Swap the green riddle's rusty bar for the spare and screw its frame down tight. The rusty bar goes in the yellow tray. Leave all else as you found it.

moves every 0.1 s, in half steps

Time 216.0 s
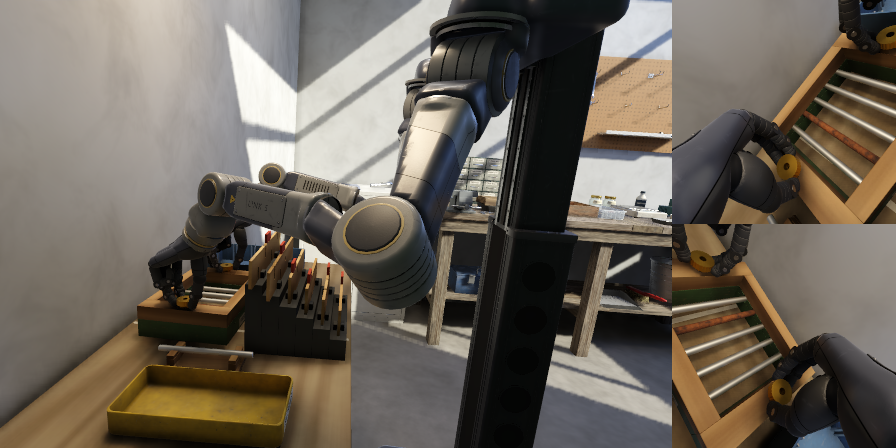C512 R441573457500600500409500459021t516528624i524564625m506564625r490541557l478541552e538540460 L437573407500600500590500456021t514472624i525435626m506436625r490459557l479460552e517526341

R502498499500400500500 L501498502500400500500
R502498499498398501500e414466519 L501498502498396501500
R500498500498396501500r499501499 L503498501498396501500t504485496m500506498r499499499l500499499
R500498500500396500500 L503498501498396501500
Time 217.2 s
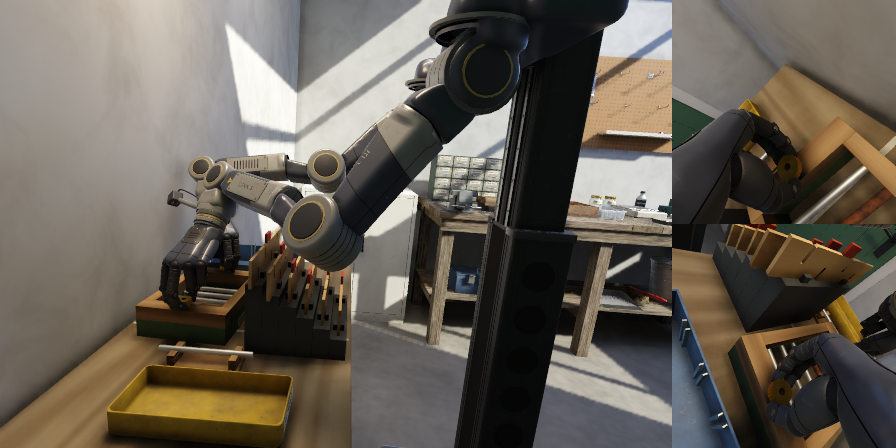C512 R441573456499600500556501417021t515528624i524564625m506564625r490543556l478542551e498515475 L436573406500600500527500596021t515472624i524436626m506437625r490458556l478458551e500531378

R503498501t499510498i499496499
L503498501t502489497i498507498m500503499r500499500
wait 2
R504498498
R505496497 L504496498
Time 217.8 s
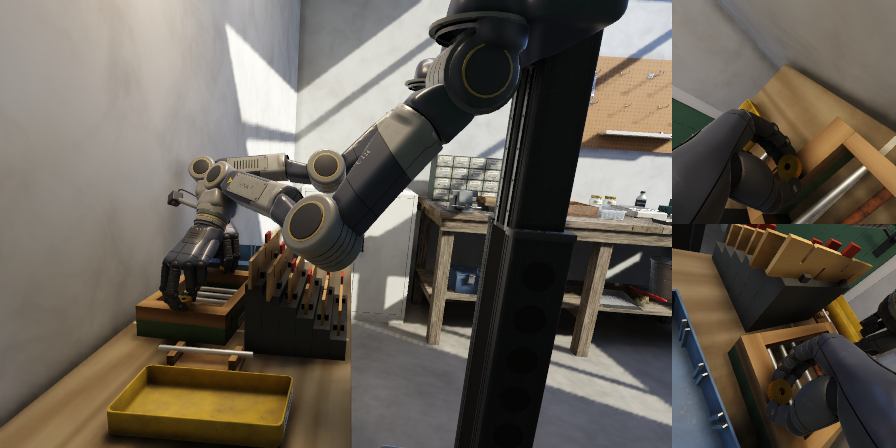C512 R441573456499600500556500417022t515528625i524565625m506564626r490543556l478542551e498515475 L436573406500600500527500596022t515472624i524435626m506436626r490457556l478458551e500531378

hold
hold
Rt499508498i499497499m500497499 L503496501t501492498i499505498m500502499
R504496500500506500500t500503500i500499500m500499500 L501496502500506500500t500497500i500502500m500501500
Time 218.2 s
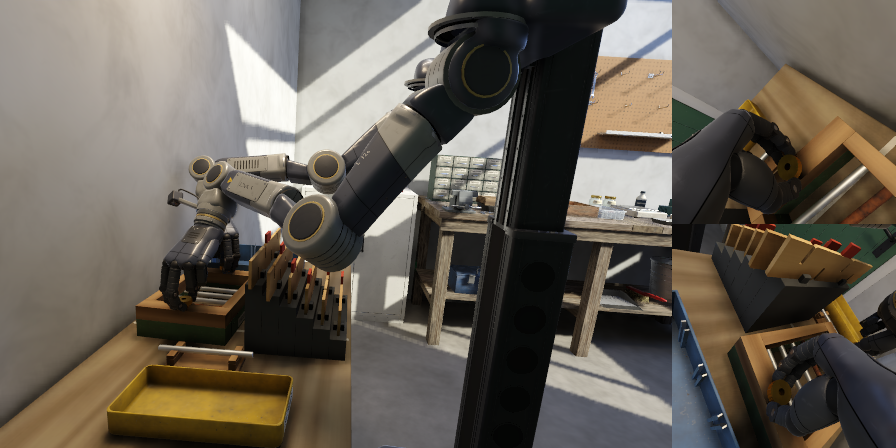C512 R441573456499600500555501417022t515527625i524564625m506564626r490543556l478542551e498515475 L436573406500600500528500596022t515473624i524435626m506436626r490457556l478458551e500531378

R504498498500536500500t500499500i500501500m500501500 L500496500500536500500t500501500i500499500m500499500e509502472
R504498498500568500500t500498500i500502500m500502500e548550475 L500496500500568500500t500502500i500498500m500498500
R504498500500588500500t500497500i500504500m500504500 L503498501500590500500t500503500i500497500m500497500
R507500501500598500500t501497500i500505500m500505500 L504500500500600500500t500504500i500495500m500496500e559520428
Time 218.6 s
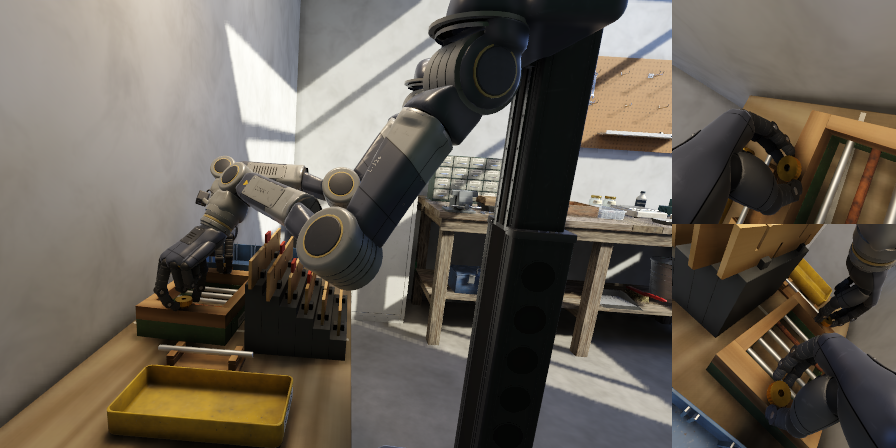C512 R441573456500600500505500400029t515524625i524568626m506568626r490543556l478542551e508525470 L436572407500600500574500568028t515476624i524432626m506433626r490457556l478458551e506533368

R504500500500602500500i500504500m500505500r500498504l501498502 L504500498500602500500m500495500r500500503l501502502
R503498501500604500500r500499504l501497503e586546466 L502500499500602500500t500501500r500501504l500501503e557502429
R501498502500604500500t500500499m500501499r500498507l500498505 L503500501500604500500r500502507l501502505
R501500502500602500500 L502498499500604500500l500501503e522470425
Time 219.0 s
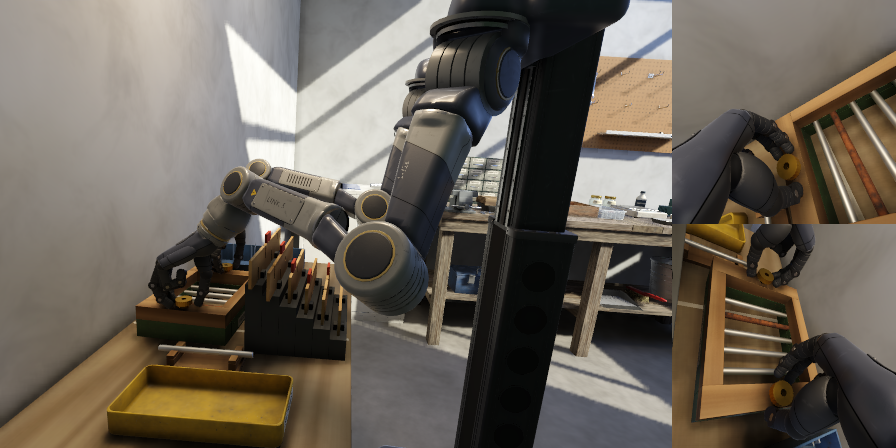C512 R441573456500600500432501426034t515522625i524571625m506571625r490541562l478539555e527536463 L437573406500600499600500495034t515478624i524429626m506429626r490459562l478460555e518534353

R503498501498600501500r500500504l500500502 L502498499502600499500r500500503l501502503
R503498501500596500500r500500502l501500502e563512479 L502500499502596499500r500500502l501501503
R502498499500592500500r500500502 L500500500500592500500r500500502
R502500499500588500500r500500502l501500502 L498498496500586500500
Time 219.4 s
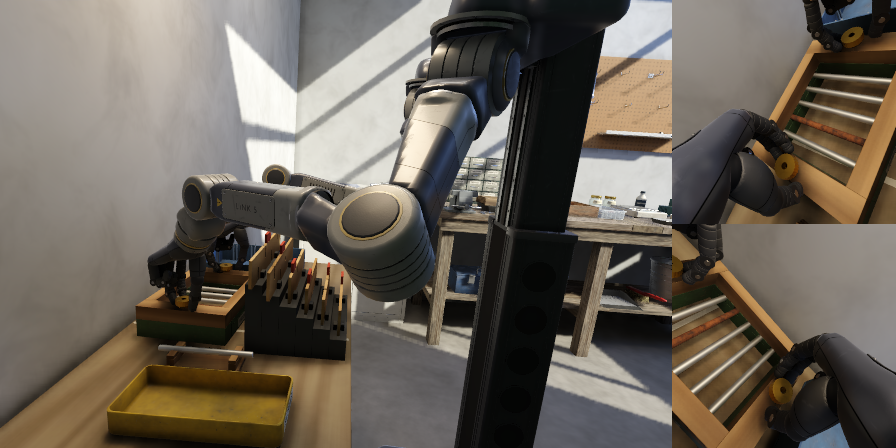C512 R442572456500600500401500489033t515522624i524571625m506571625r490540565l479539558e542540459 L437573406500600499572499431034t515477625i524429626m506429626r490459565l479461558e515522339

R500500500500588500500 L497498499502586499500r500501501l500500501
R500498500500588500500r500500501l500500502e500472449 L498496501502588499500
R502500499500590500500l500500501 L499496503500592500500
R504500498499598498500 L499496503500598500500
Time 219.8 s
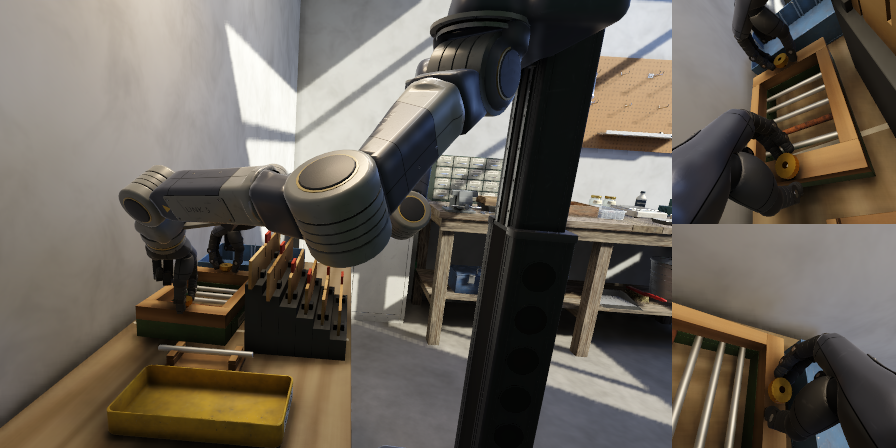C512 R442573456499600499416500554034t515522624i524571625m506571625r490541566l479539560e543535450 L436573406500600499512499401034t515477625i524429626m506429626r490460566l479461559e504514340

R502500499501600497500 L502496504502600499500
R500498500502594499500 L502496504502594499500
R501496502500580500500 L502498504500580500500
R501496502500546500500 L502498504501546502500
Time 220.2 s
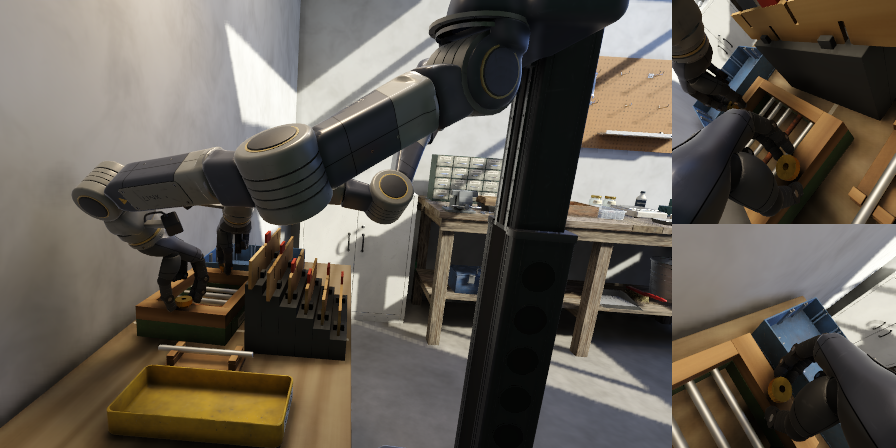C512 R441573456499600500465500594034t515522624i524571625m506571625r490541566l479539560e531524441 L436573406500600500450500413034t515477625i524429626m506429626r490460566l479461559e489508354

R503496501 Le486488513
R504496500500502500500
R504498500
hold
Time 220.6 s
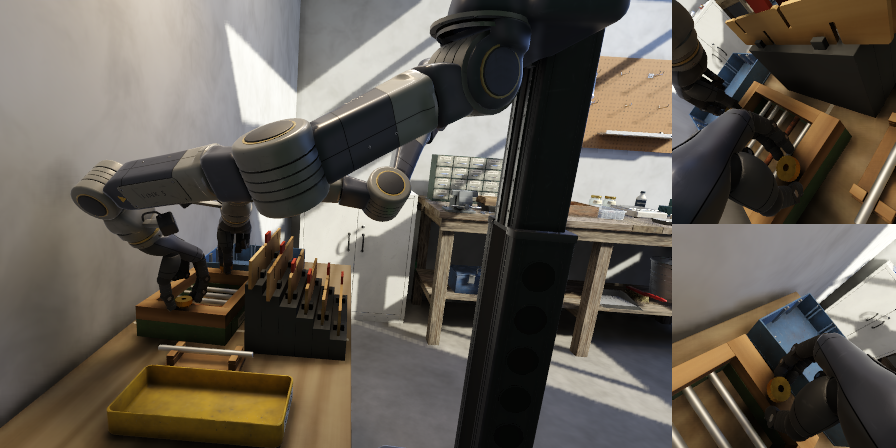C512 R441572455499600500468500595034t515522624i524571625m506571625r490541566l479539560e529523441 L436572406500600501449500414034t515477625i524429626m506429626r490460566l479461559e487506355

hold
hold
R502500504
R502500504 L504500503498500501500
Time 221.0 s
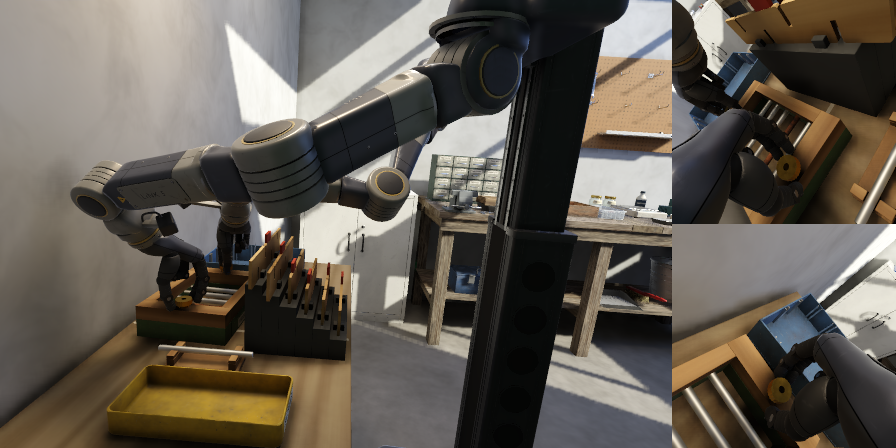C512 R441573456500600500468500595034t515522624i524571625m506571625r490541566l479539560e529523441 L436573406500600500449500414034t515477625i524429626m506429626r490460566l479461559e487506355

hold
hold
Ri500499500 Lt500499500i500503500m500502500
Rt500509500i500494500m500492500 L501498502t500495500i500507500m500506500
R502498504500498500500t500510500m500490500 Lt500495500
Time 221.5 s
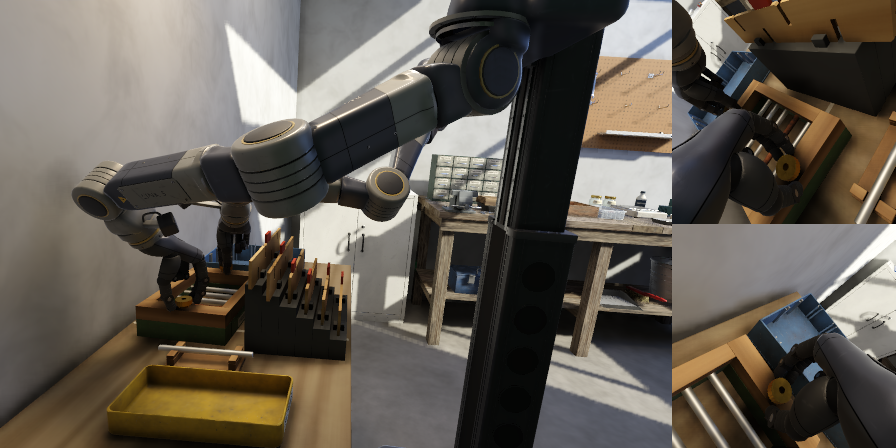C512 R441573456500600500468500595030t515524624i524569626m506569625r490541566l479539560e529523441 L436573406500600500449500414030t515476625i524432626m506431626r490460566l479461559e487506356

Rt500504500i500494500m500496500 L503496501500498500500t500495500i500507500m500506500
Ri499498499 Lt500495500i499502499m500505499
Rt500507498i499497499m500498499r500500498l500500499 L502498499500498500500t500497499i499504499m500502499
R502500499500492500500t501513496i499495498m500495498r500500497l501500497 L502498499500492500500t501492498i499506498m500504498r500500499l500499499
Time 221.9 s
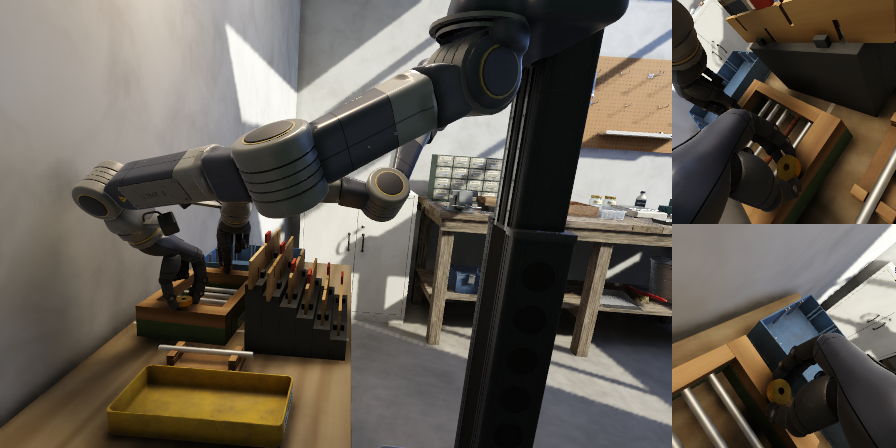C512 R441573456500600500467500594024t515527624i524566625m507566625r490541566l479539559e529523441 L436573406500600500450500414023t515473625i524434626m506435626r490460566l479461559e487506355

R503500501500464500500e528518502 L502498499500464500500t501490497i499508498m500506497r500500497l501500497
R503498501500432500500t500509498r500500497l501501497 L502498499500432500500t501489497i499508498l501500497
R503498501500410500500r500500497l501501497 L504498498500412500500t501488497i498509498m500507498r500500497l501499497e569534435
R503498501498402501500 L504498498500402500500t502487496i498510497m500508497r500500497l501499498
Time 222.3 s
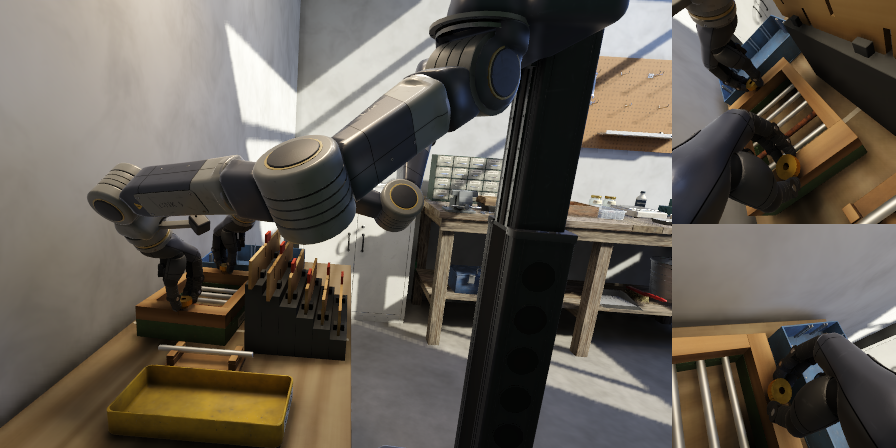C512 R441573456500600500429500570023t515528624i524566625m507566625r490541562l479540555e539530445 L436573406500600500492500400021t514471624i524435626m506435626r490460563l479461556e497512345

R503498501500402500500r500500497l500500498 L504498500498402501500l500500498
R503498501501406502500t500511497i499494499l500500498 L504498500500406500500r500500497l500500498e570540474
R503498501500410500500t501512497m499494498r500501497l500500498 L503498501501410502500l500500498
R503498501500414500500t501513497i499493499l500501498 L503498501500412500500e549540506
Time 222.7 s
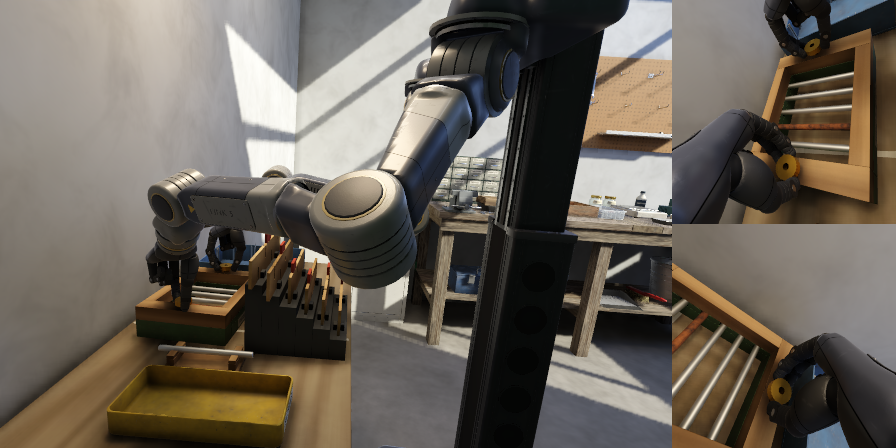C512 R441573456500600500400500506023t515528624i524566625m506566625r490541559l479540553e543538454 L436573406500600500559500419021t514471624i524436626m506435625r490460559l479460553e512520338

R503500501498412501500i499493498r500501498 L505498502500412500500r500499498l500499498
R503500501498408501500t500513496r500501498l500501499 L503498501498408501500
R503500501500406500500l500501499 L503498501498406501500
R502498499499402498500e422476512 L503496501498402501500t503487497r500499499l500499499
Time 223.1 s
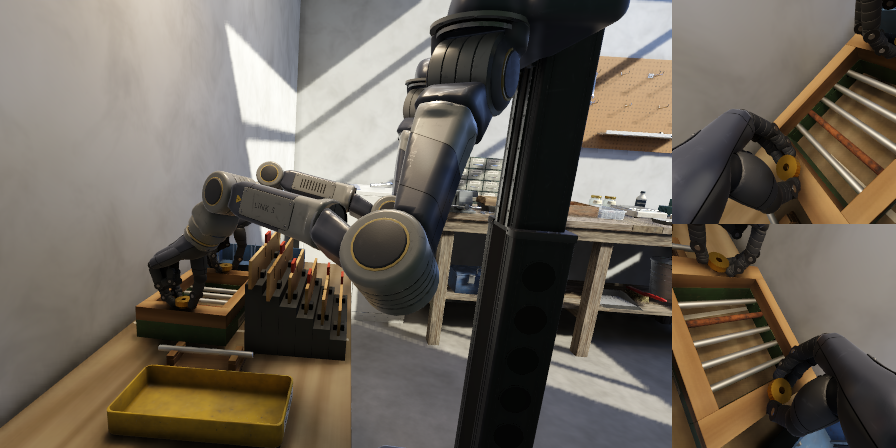C512 R441573456500600501414500449022t516529624i524566625m506565625r490542557l478541551e534538461 L436573406501600500594500467021t515472624i524436626m506436625r490459557l479459551e520531346

R502498499499396498500 L503498501498396501500
R502498499498394501500 L503498501498394501500e458514571
R502498499498396501500 L504498500498396501500t502486496i499508498m500506498r499499499
R504498498500398500500 L503498501500396500500
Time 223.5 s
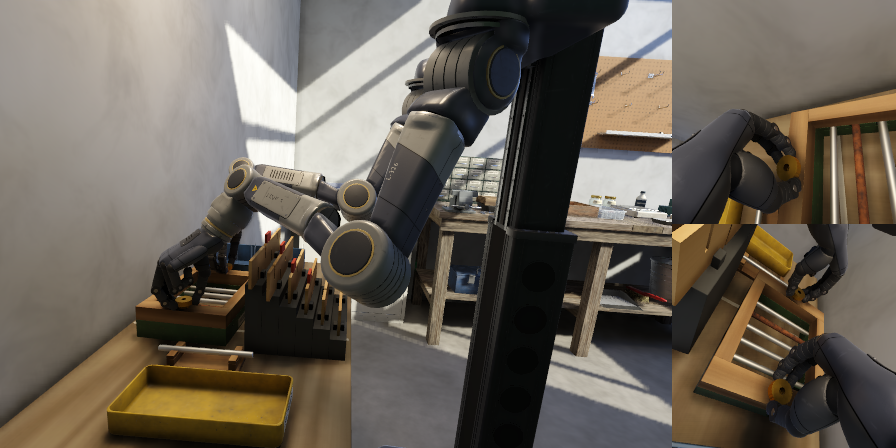C512 R441573456500600500484500401022t516528624i524565625m505565625r490542556l478541551e515530467 L436573406500600500586500551021t515472624i524436626m506436625r490458556l478459551e513536362

R504498498501400502500 L503498501500398500500t502488497i499507498m500505498r500498499e430478573
R504498498498406501500 L503496501498406501500t502489497i498506498m499504498
R504498498500422500500t499513496r499501500 L504496500499422498500t503488497m499505498
R504498498500456500500 L504498500499456498500t503486496i498507498
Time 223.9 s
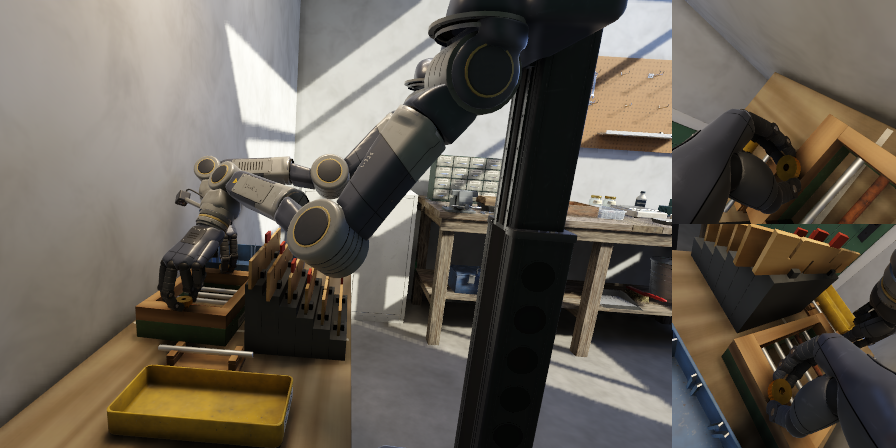C512 R441573456500600500546500411022t516528624i524565625m505565625r490542556l478541551e499516474 L436573406499600500539500592022t515472624i524436626m506436625r490457556l478458551e501531377

R504498498500486500500 L504496500500486500500t502490498i499506499m500504499
hold
Li499507498
Rt498513496
Rt498512497 Lt501491498
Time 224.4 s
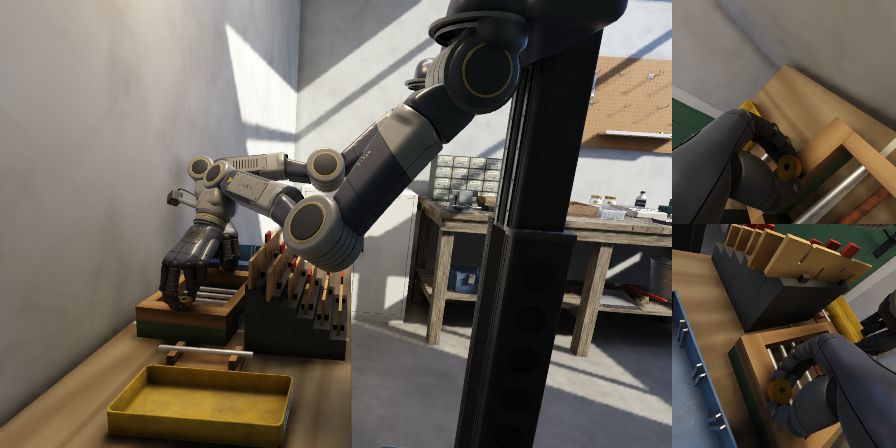C512 R441573456500600500556500417022t516529624i524565625m505565625r490543556l478541551e497514475 L437572406500600500527500596022t516472624i524435626m506436626r490457556l478458551e500531378

Rt499506498i500497499m500498499 Lt500496499i499503499m500502499
R503498501t501500500i500501500m500501500 L502498499t500501500i500499500m500499500
R503498501500522500500t500498500i500502500m500502500 L502498499500524500500t500502500i500498500m500498500
R503498501500556500500t500497500i500503500m500503500e541548479 L502498499500556500500t500503500i500497500m500497500
R504498500500582500500t500497500i500502500m500503500 L502500499500582500500t500503500i500496500m500496500e542518438
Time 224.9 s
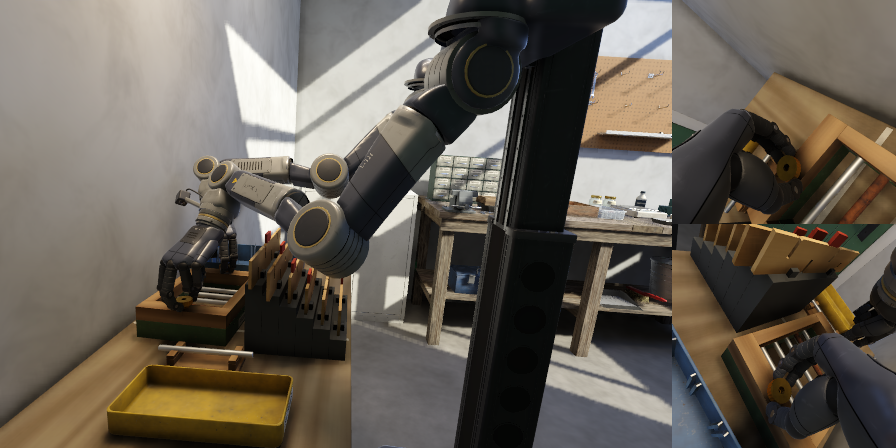C512 R440573456500600500545500411026t516527624i524568625m505567625r490543556l478541551e502520473 L436572406500600500540500592026t516474624i524434626m506434626r490457556l478458551e503533374

R505498502500596500500i500502500 L504500498500596500500t500504500i500494500m500495500r500502502l500501502
R504500500501602502500i500502500m500502500r500498504l500499501 L504498500500602500500i500496500m500497500r500501504l500501503e563516428
R503500501500604500500t499499500r500499504l500498505 L503498501501604502500t499501500i500499500r500502507l501502506
R501498502500604500500m501501500r500499507l500499504e587542468 L503498501501604502500l500500504e552496431
